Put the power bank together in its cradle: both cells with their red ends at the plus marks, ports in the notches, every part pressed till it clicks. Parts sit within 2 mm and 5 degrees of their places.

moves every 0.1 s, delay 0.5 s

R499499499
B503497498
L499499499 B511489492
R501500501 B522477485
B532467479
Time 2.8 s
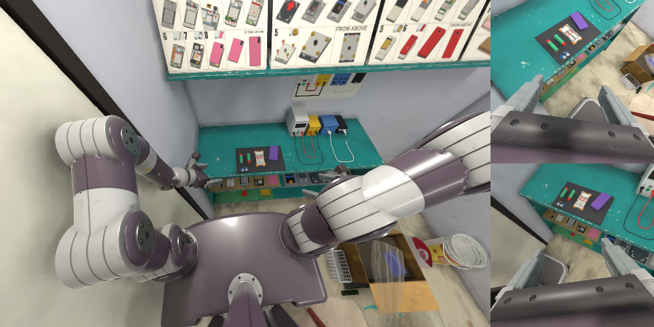C559 R567653317457573554576497565094e574544278 L462664335550573547568500427094e437555290

B539460474
B541457472
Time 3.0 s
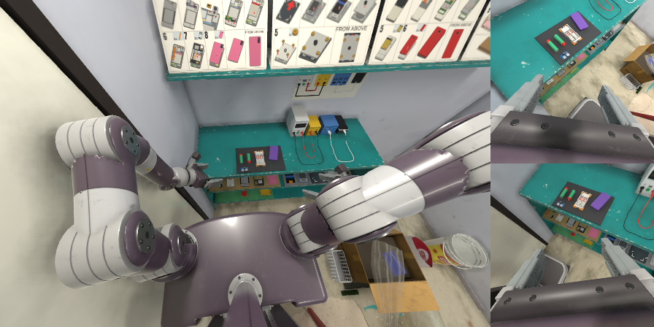C559 R567652317457573554576496565094e574544279 L462664335550573547568500427094e437556291

B540458472
B536463475
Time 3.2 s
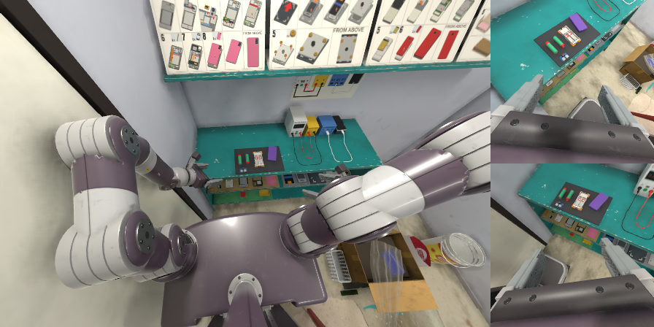C559 R567652317458573554576496565094e576544281 L462664336551572547568500427094e439555293

B528471480
B517482488
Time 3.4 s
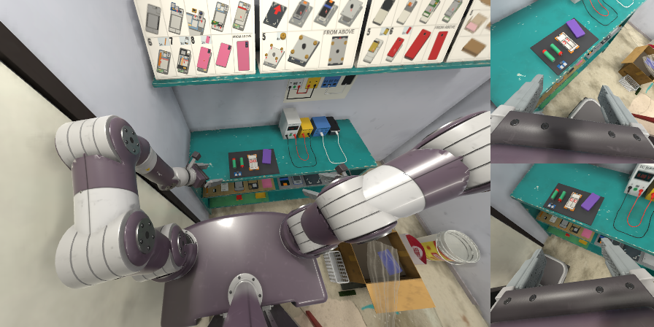C559 R567652317457573554576497565094e575545280 L462664335550573547568500427094e438555291

L497499496
hold
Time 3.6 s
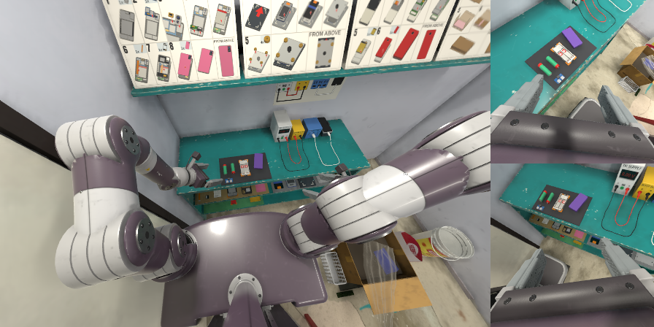C559 R566653316457573553576497565094e573544277 L461664334550573546568500427094e436555288

hold
hold
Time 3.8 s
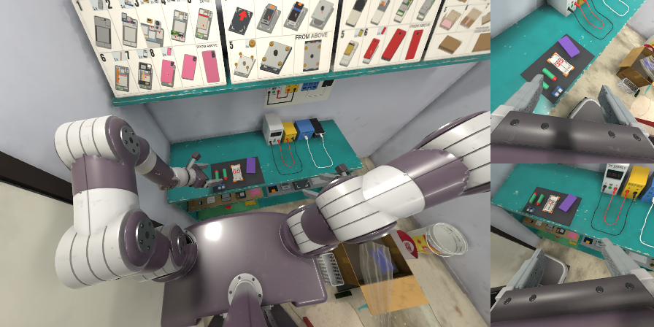C559 R566653316457573553576497565094e572544276 L461664334550573546568500427094e436555288

hold
hold
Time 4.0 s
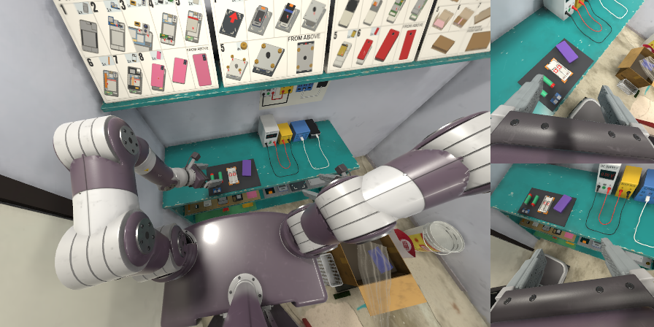C559 R566653315457573553576497565094e571544276 L461664333550573547568500427094e435555288

hold
hold
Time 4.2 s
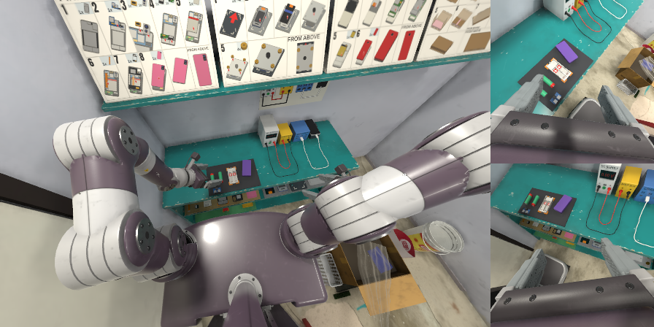C559 R566652316457573554576496565094e574544279 L461664334550573547568500427094e437555291

hold
L497504501499502501492
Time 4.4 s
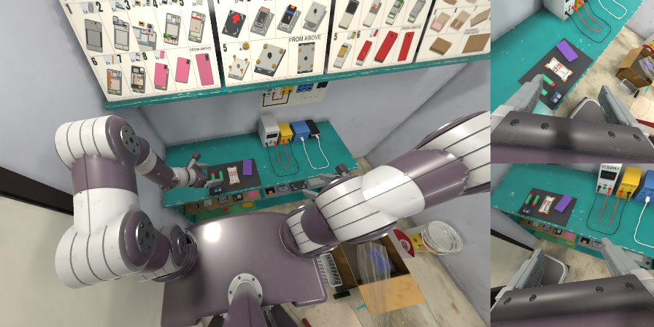C559 R567652317457573554576497565094e574545279 L462664335550573547568500427094e437555291

L496510506498504502500
L493520512497507503500
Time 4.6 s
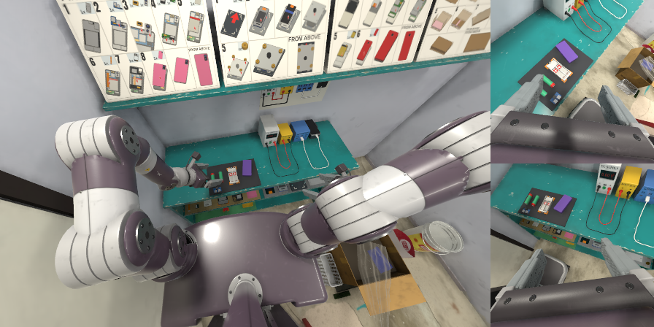C559 R567653316457573554576497565094e573544278 L461664334550573547568500427094e437555290

L489529517496510505500
L486538520495512507500
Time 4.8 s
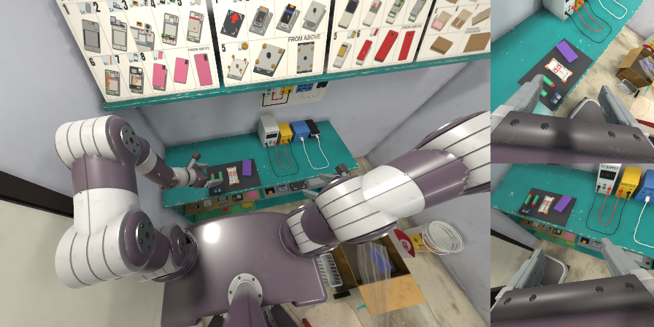C559 R567653317457573554576497565094e574544278 L462664335550573547568500427094e437555290

L485542522496513508500
L485546522496514508500
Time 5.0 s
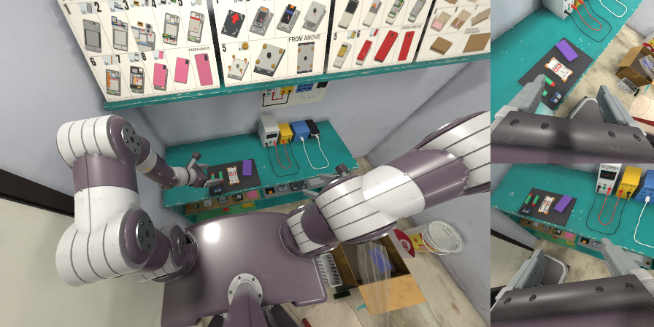C559 R567653317457573554576497565094e574544279 L461666336550574544566500425086e436557293

L485548522496514509500
L485550522497514509500
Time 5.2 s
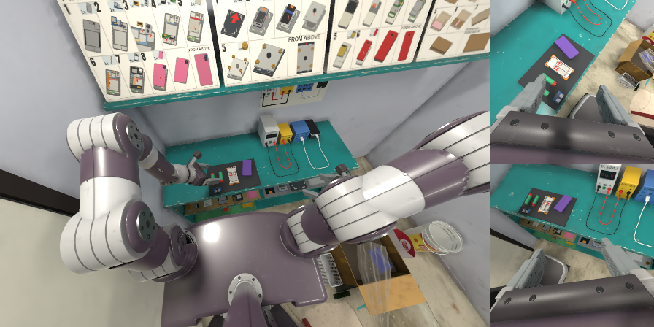C559 R567653317457573554576497565094e573544278 L459672339551577538561499421086e434561299

L486551522497513509500
L486550521498512509500
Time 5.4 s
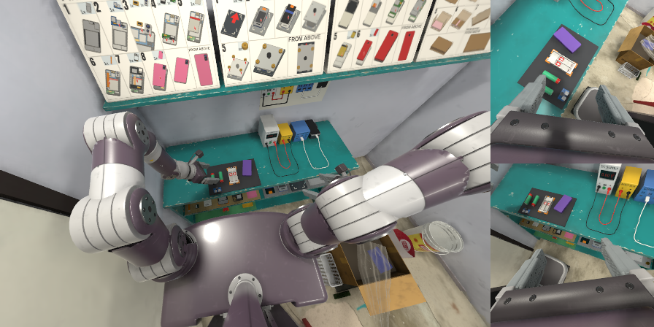C559 R567653316457573554576497565094e574544278 L456681343550581531553500415086e432568306

L487546519499511508500
L490535513500508507500
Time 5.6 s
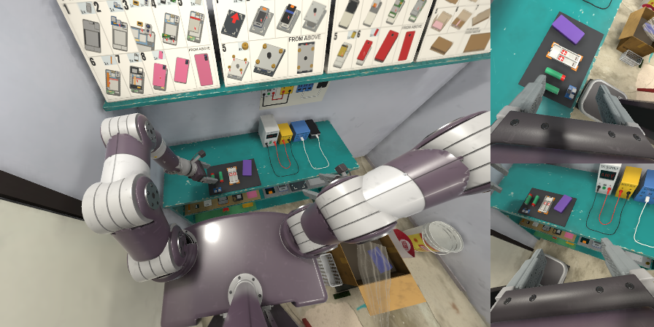C559 R567653316457573554576497565094e574544278 L453691348548585523543499410086e431577314

L494522508500505505500
L497509504
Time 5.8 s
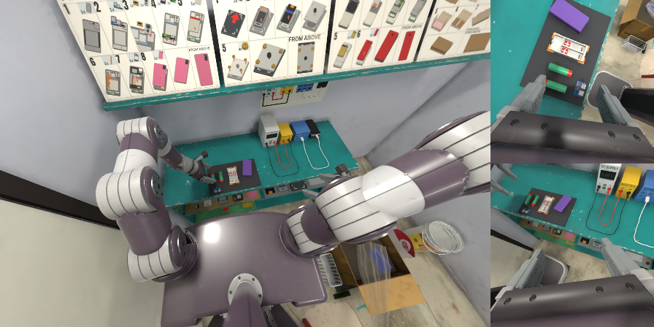C559 R567653316457573554576497565094e574544278 L450702353545588515534499406086e430587320

hold
hold
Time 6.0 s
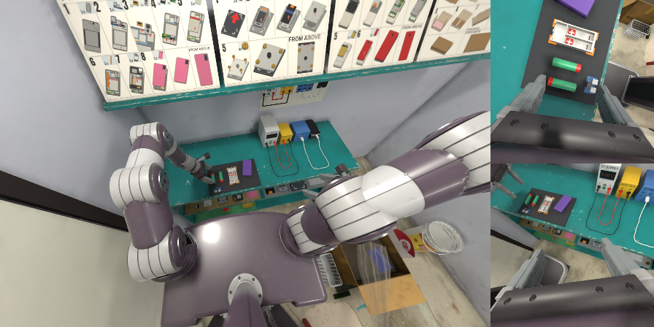C559 R567653316457573554576497565094e574544278 L448712357542590510526499403086e430596325

hold
hold
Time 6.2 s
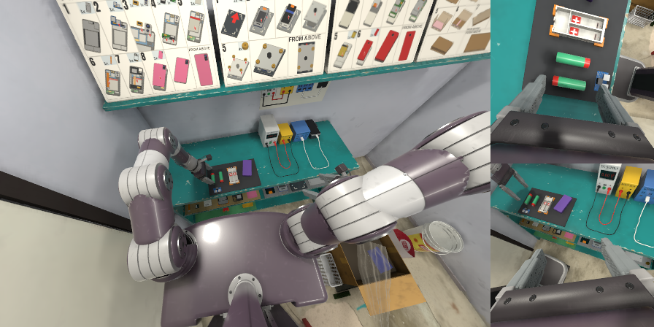C559 R567653316457573554576497565094e574544278 L446717358539592508522499402086e431601326

hold
hold
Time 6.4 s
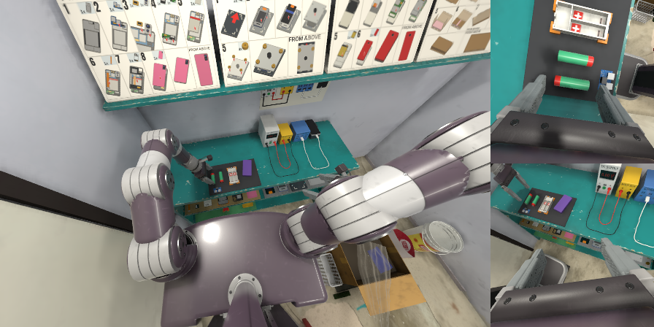C559 R567653316457573554576497565094e574544278 L446718359538592508522500402086e430602327

L500498498
hold
hold
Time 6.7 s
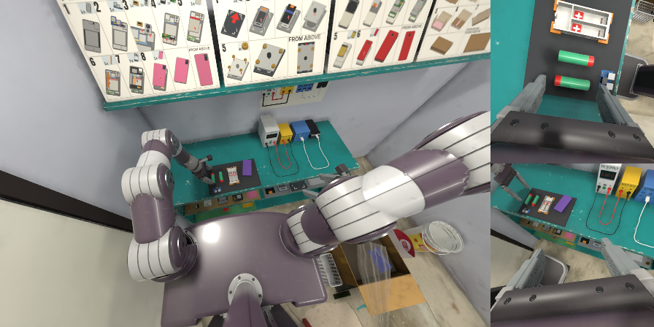C559 R567653316457573554576497565094e574544278 L446718359538592508522500402086e431602327

hold
L500503499500501500496
L502507498
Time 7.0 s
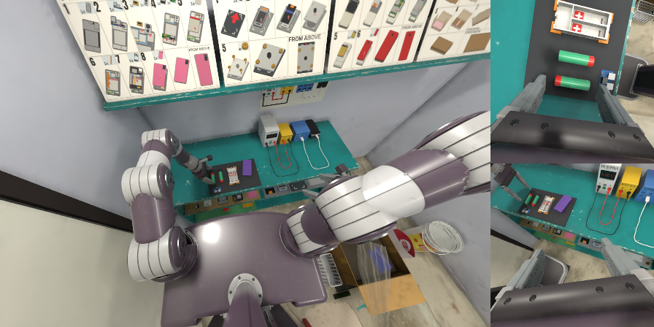C559 R567653316457573554576497565094e574544278 L446718359538592508522500402086e431602327

L504511498
L505513499
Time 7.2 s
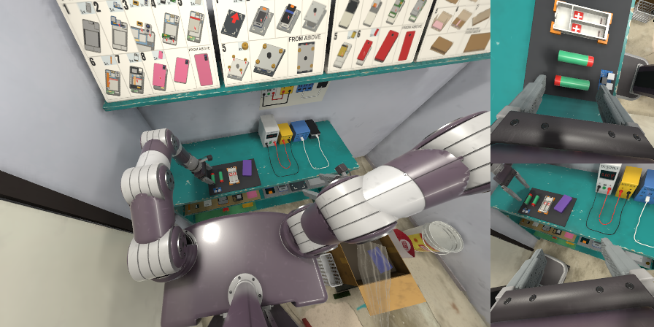C559 R567653316457573554576497565094e574544278 L446718359538592508522500402086e431601327

L505512500
L504509500
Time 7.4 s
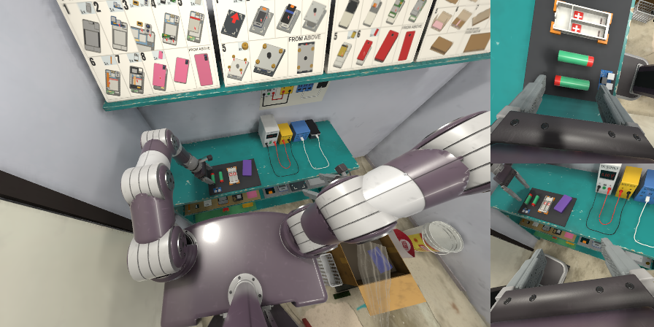C559 R567653316457573554576497565094e574544278 L446718359538592508521500402083e431602327

L503506500
L501503500
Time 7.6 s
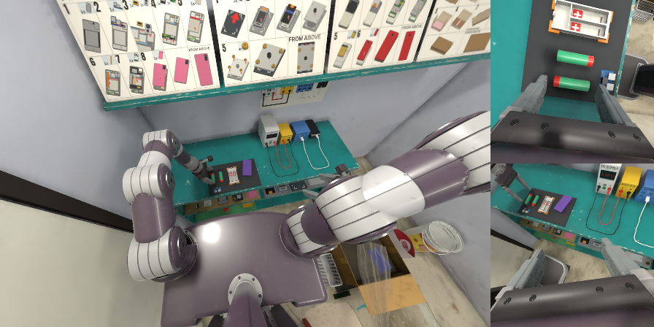C559 R567653316457573554576497565094e574544278 L447721359538592508521500402082e431604327

L500501499
hold
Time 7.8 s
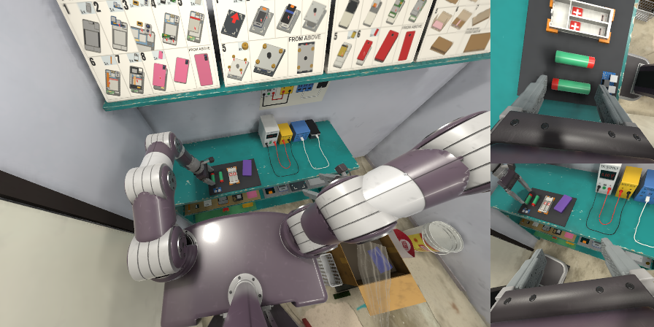C559 R567653316457573554576497565094e574544278 L448724359538592508521500402082e432607327

hold
L500499499500500500460
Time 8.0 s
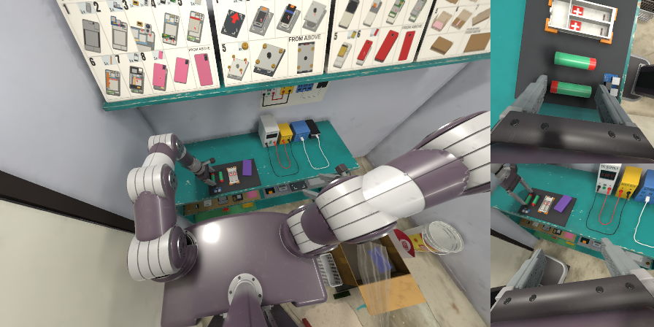C559 R567653316457573554576497565094e574544278 L449725359538592508521500402082e432609327

L500499499500500500460
L500500499500500500460
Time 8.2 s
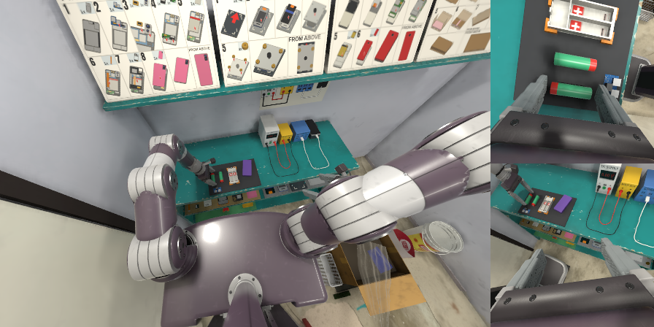C559 R567653316457573554576497565094e574544278 L449726359538592508521500402082e433609327

L499500499500500500490
L499499499501500500490
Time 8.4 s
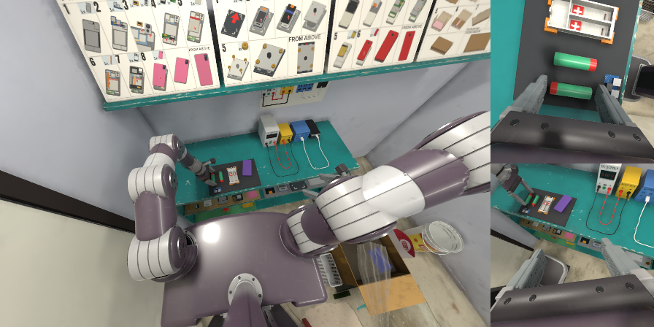C559 R567653316457573554576497565094e574544278 L449726359538592508521500402082e433609327

L500497499501500500490
L500493499500500500500
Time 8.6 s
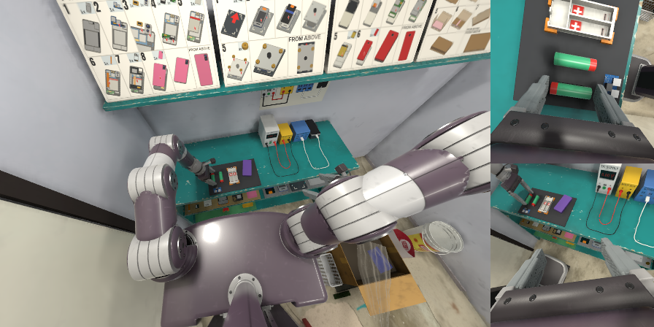C559 R567653316457573554576497565094e574544278 L449726359538592508521500402070e433609328

L501486499
L505481500
L516482501
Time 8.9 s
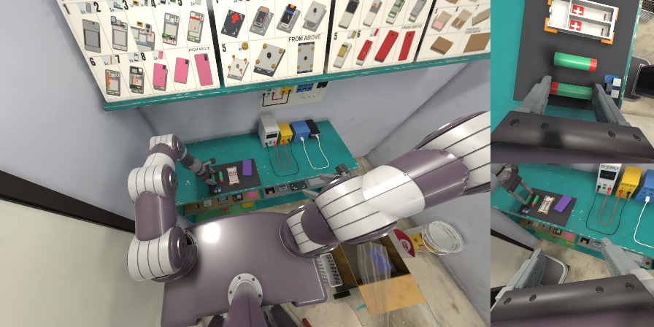C559 R567653316457573554576497565094e574544278 L449726359538592508521500402070e432609328

L529486503500500499500
L543491504
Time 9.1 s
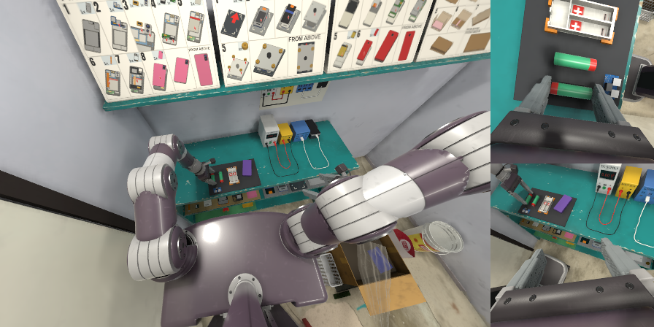C559 R567653316457573554576497565094e574544278 L449725359538592508521500402070e433608327

L553496505
L554500505501500499500
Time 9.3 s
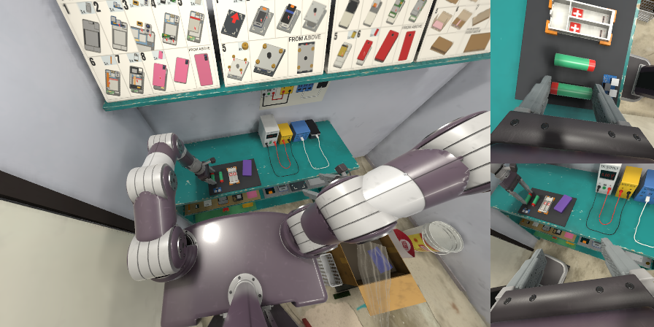C559 R567653316457573554576497565094e574544278 L449722359538592508521500402070e433604327

L549502505
L536502503
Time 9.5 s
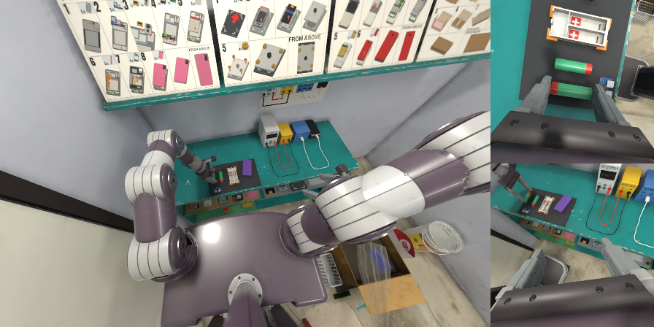C559 R567653316457573554576497565094e574544278 L454719360538592508521500402070e438602328

L523502502
L510501501
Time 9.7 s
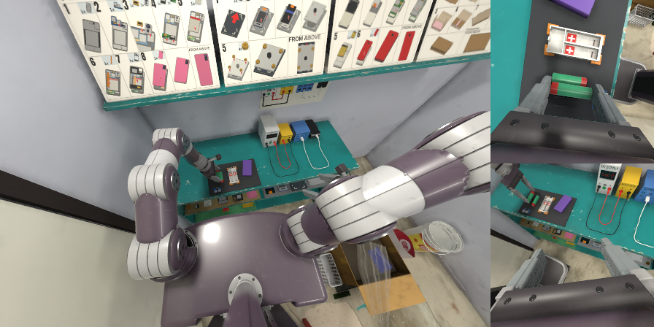C559 R567653316457573554576497565094e574544278 L463717361538592508521500402070e445601328

L502499500500500499500
hold
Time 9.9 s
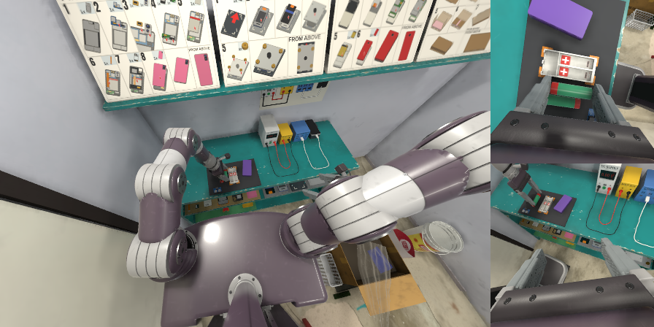C559 R567653316457573554576497565094e573544278 L474718362538592508521500402070e452602328

L499499499
L499500499
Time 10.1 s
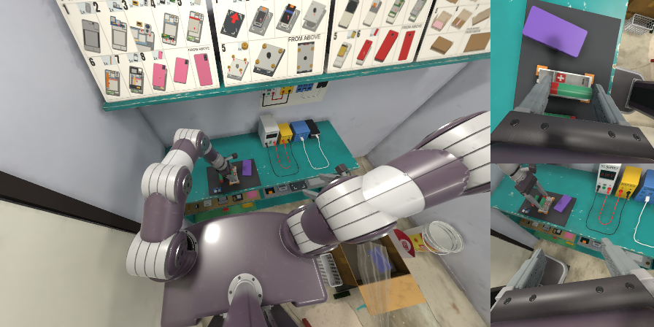C559 R567653316457573554576497565094e573544278 L481718363539592509521500402070e456603328

L499501500
L499504500
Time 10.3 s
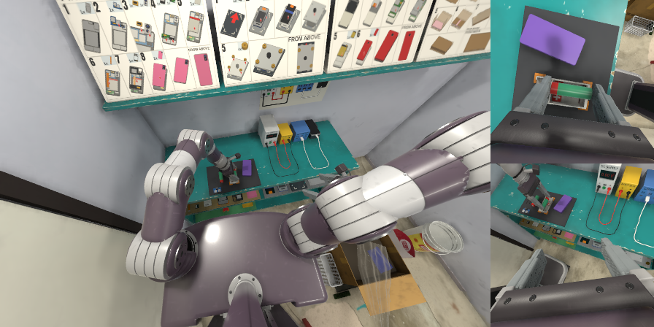C559 R567653316457573554576497565094e573544278 L483719363539592509521500402070e457604328

L500507500
L500508500
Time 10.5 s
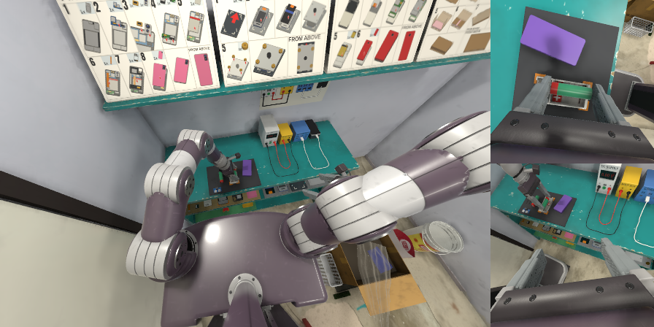C559 R567653316457573554576497565094e573544278 L483719363540591508521500402070e457604328

L499508499
L499506499
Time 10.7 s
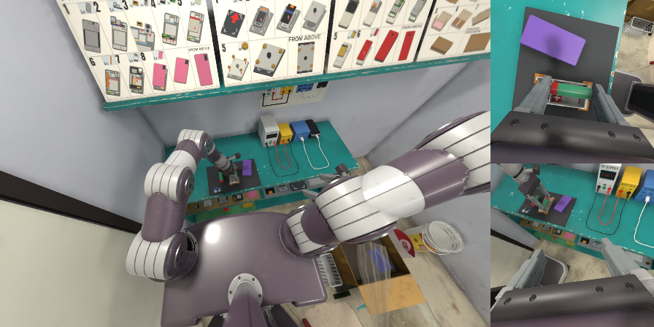C559 R567653316457573554576497565094e573544278 L483719363540591508521500402070e456604328

L499506499
L499505499
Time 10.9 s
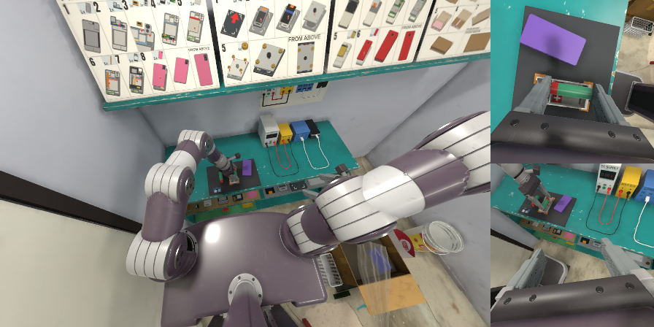C559 R567653316457573554576497565094e573544278 L483720363539592508521500402070e457606328

L499505499
L499504499
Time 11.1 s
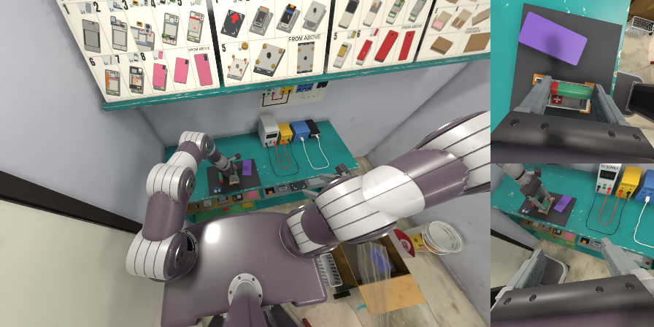C559 R567653316457573554576497565094e573544278 L483722364540591508521500402070e457608328

hold
L499503499
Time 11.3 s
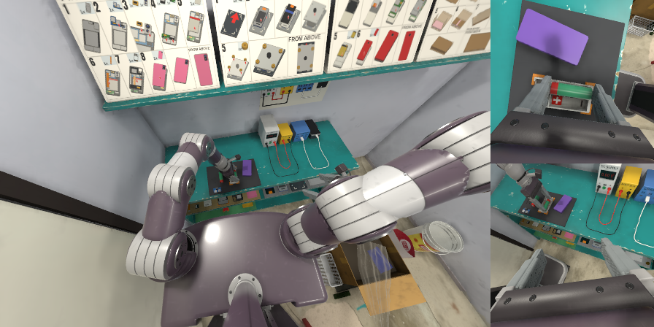C559 R567653316457573554576497565094e573544278 L483724364540591508521500402070e457609328

hold
hold
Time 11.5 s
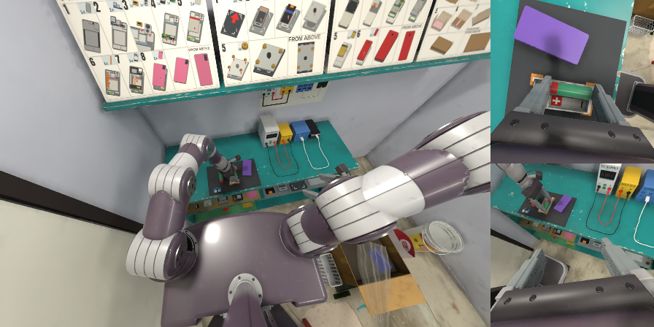C559 R567653316457573554576497565094e573544278 L483725364540591508521500402070e457610328

L499501499
L499500499500500500514
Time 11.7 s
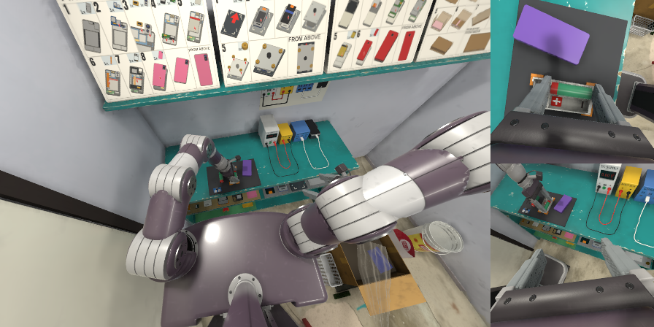C559 R567653317457573554576497565094e573545279 L483725364540591508521500402070e456610329

L499500499500500500510
hold
hold
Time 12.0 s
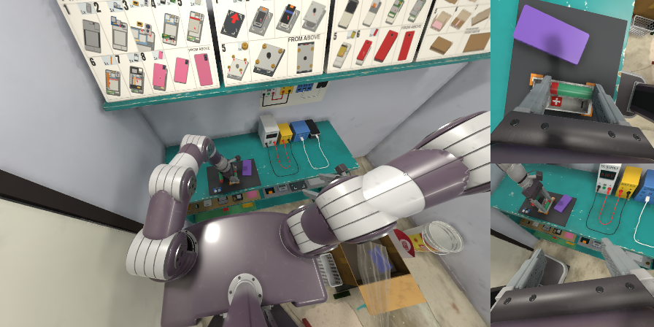C559 R567653317457573554576497565094e573545279 L483725364540591508521500402070e456610329

L500498499
L500496499
L499493499
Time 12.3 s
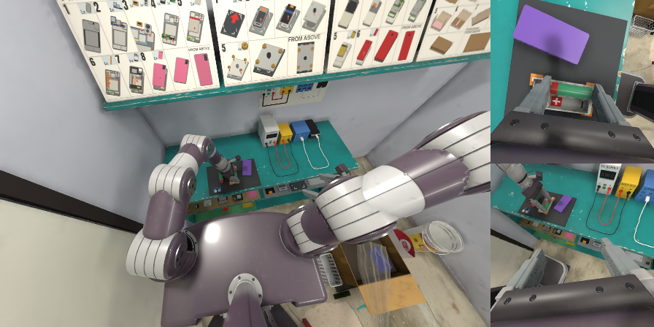C559 R567653316457573554576497565094e573544278 L483725364540591508521500402081e456610329

L497488499
L495483499500500500507
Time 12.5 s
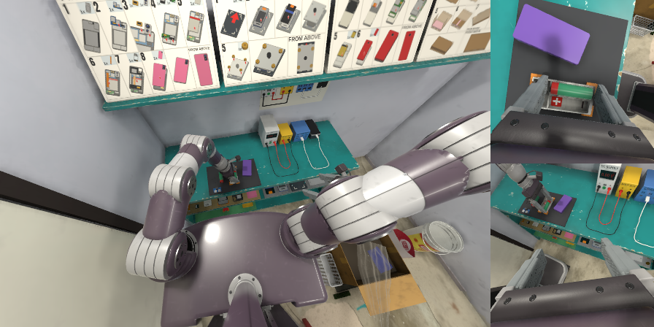C559 R567653316457573554576497565094e573544278 L483725364540591508521500402080e457610328

L485484497
L474487496
